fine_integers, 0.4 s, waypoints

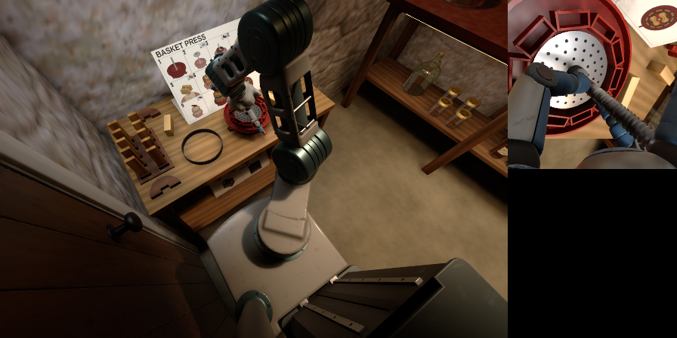R 559 -183 103, 34 -41 -85, -18 -91 37, 17, tips 0 -16 154, 125 0 137, 0 20 155, -125 0 137. Base. Camera -5 129 737, 40 -25 -88, -52 -85 0
55860,-18330,10328,26768,-1441,5188,1728,0,-1649,15432,12454,0,13729,0,1978,15519,-12454,0,13729,0,0,0

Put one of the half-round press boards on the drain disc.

55198,-18041,11410,26889,-1425,4993,1543,0,-1614,15462,12277,0,13789,0,1778,15419,-12279,0,13787,-15,0,2
